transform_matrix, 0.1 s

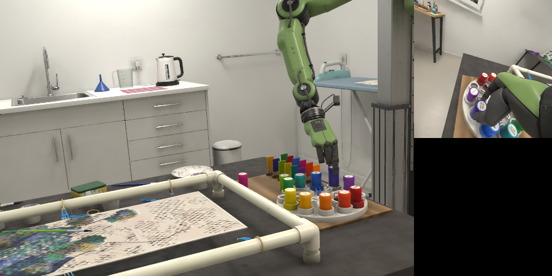R 237 -483 85, 3 17 -99, 98 -22 -1, 13, tips 16 26 124, 16 64 126, 7 44 63, -10 43 56. Base. Camera 1370 -1036 450, -96 18 -21, 20 98 -7
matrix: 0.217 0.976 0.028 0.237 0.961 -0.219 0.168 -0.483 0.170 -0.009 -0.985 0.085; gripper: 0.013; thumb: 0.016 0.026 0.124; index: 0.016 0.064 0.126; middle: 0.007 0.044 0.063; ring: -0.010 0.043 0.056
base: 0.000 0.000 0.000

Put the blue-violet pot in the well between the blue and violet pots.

matrix: 0.300 0.953 0.046 0.238 0.940 -0.303 0.157 -0.483 0.163 -0.004 -0.987 0.076; gripper: 0.000; thumb: 0.017 0.040 0.121; index: 0.017 0.052 0.122
base: 0.000 0.000 -0.001
